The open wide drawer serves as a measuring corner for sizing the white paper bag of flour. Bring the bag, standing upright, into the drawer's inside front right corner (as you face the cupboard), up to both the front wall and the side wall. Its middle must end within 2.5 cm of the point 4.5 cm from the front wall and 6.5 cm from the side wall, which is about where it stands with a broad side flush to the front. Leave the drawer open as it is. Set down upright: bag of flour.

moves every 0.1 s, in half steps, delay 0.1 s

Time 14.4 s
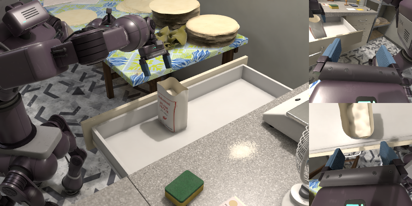C536 R496663524528587459418500443094e445605466 L437651575497507400400502503094e377693662

hold
hold
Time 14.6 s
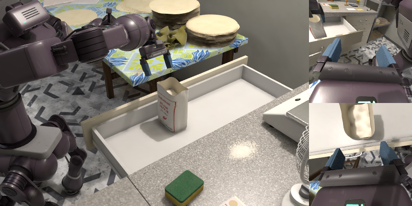C536 R497663524529586457417500444094e445604467 L437651575497507400400502503094e377693662

hold
hold
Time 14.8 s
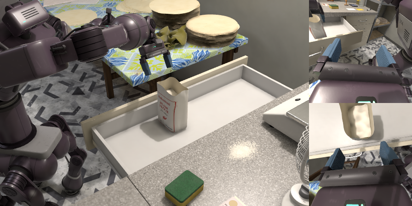C536 R497663524529586457417500444094e445604467 L437651575497507400400502503094e377693662

hold
hold
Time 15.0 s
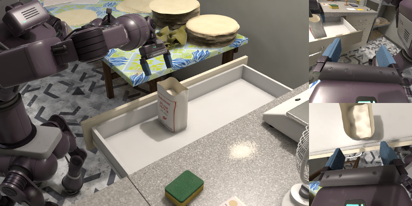C536 R497663524528586457417499444094e445604467 L437651575497507400400502503094e377693662

hold
hold
R504520492
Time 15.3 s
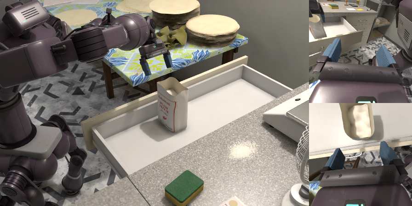C536 R497663524528586457417500444094e445604467 L437651575497507400400502503094e377693662

R509538484
R512548475500498500500
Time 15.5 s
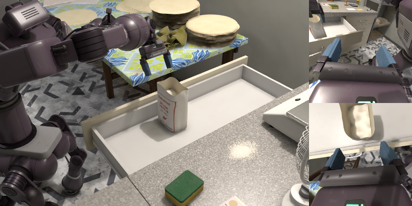C536 R497664523529586457417500444094e445605467 L437651575497507400400502503094e377693662

R517542471
R519534467
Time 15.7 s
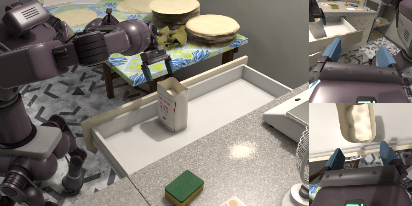C536 R498669521529586457417500444094e446607465 L437651575497508400400501503094e377693662

R520528466
R521522468
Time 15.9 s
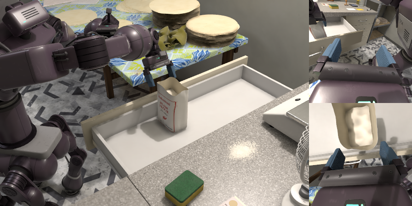C536 R500673517529586458418500443094e446610463 L437651575497507400400502503094e377693662

R523516470
R521514471
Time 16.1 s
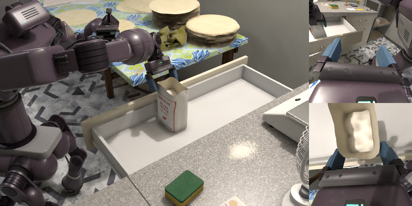C536 R503676514529586458418500443094e447611461 L437651575497508400400502503094e377693662

R518516473
R510510483
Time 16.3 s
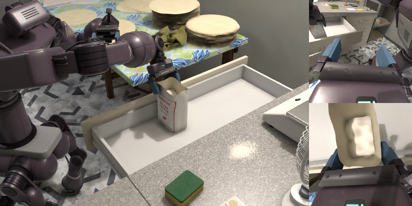C536 R505677511529586458418500443094e447612460 L437651575497507400400502503094e377693662

hold
hold
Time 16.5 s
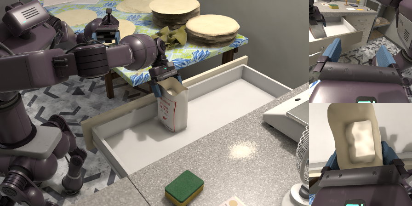C536 R506679508529586458418500443094e447613459 L437651575497508400400502503094e377693662

hold
R500500500500500500460
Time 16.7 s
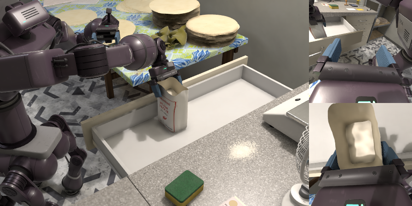C536 R506678509529586458418500443094e447613458 L437651575497507400400502503094e377693662

R500500500500500500460
R500500500500500500460
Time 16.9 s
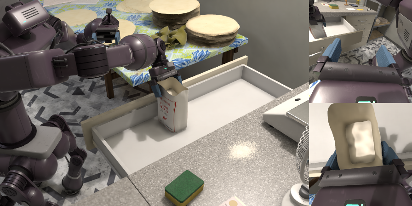C536 R506678509529586458418500443094e447613458 L437651575497507400400502503094e377693662

hold
R500500500500500500460
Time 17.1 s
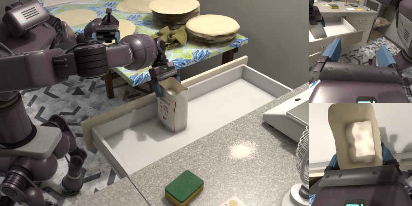C536 R506678509529586458418500443081e447613458 L437651575497507400400502503094e377693662

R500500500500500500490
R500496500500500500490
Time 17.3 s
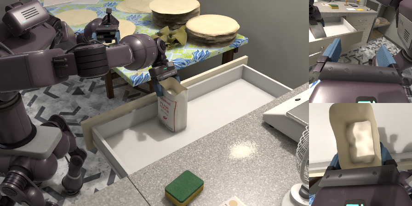C536 R506678509529586458418500443077e447613459 L437651575497507400400502503094e377693662

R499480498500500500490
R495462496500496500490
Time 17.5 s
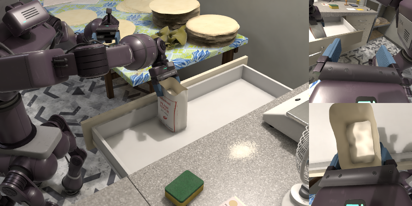C536 R506678509529586458418499443077e447613459 L437651575497507400400501503094e377693662

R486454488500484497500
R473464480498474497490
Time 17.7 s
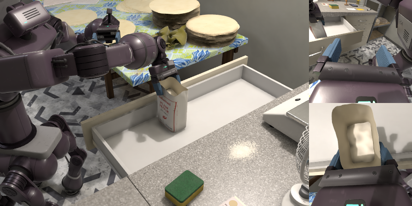C536 R506674508530586459419500441079e446612457 L437651575497507400400502503094e377693662

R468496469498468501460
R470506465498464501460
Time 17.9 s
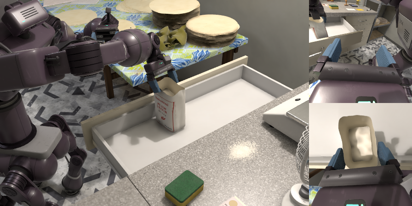C536 R503671505535586463426501432086e444608452 L436651575497507400400502503094e377693662

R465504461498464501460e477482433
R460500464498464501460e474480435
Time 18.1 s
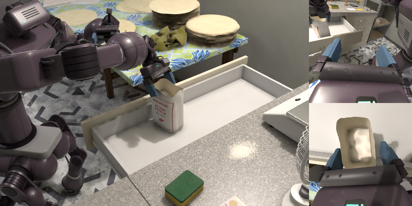C536 R499672502540586468436501423094e443606445 L437651575497507400400501503094e377693662

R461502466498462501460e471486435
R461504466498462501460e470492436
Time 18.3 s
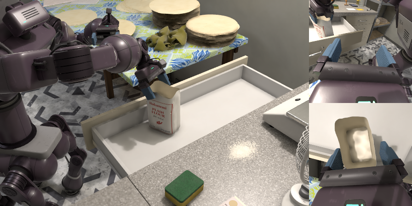C536 R495671498544586473448501415094e440604438 L437651575497507400400502503094e377693662

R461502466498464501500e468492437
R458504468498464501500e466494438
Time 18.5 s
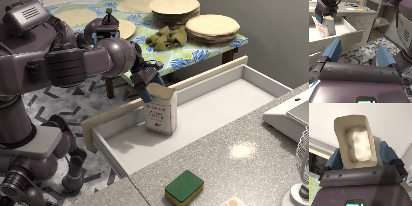C536 R491671495548585480460501408092e436603431 L437651575497507400400502503094e377693662

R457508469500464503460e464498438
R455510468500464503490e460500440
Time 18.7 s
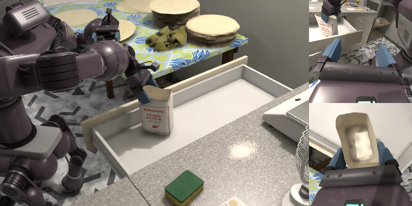C536 R487671492551585487473501404080e433602424 L437651575497507400400501503094e377693662

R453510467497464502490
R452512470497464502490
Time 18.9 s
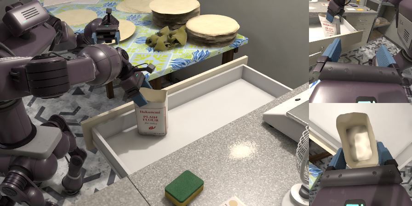C536 R483671489552585495487502401079e428602417 L437651575497507400400502503094e377693662

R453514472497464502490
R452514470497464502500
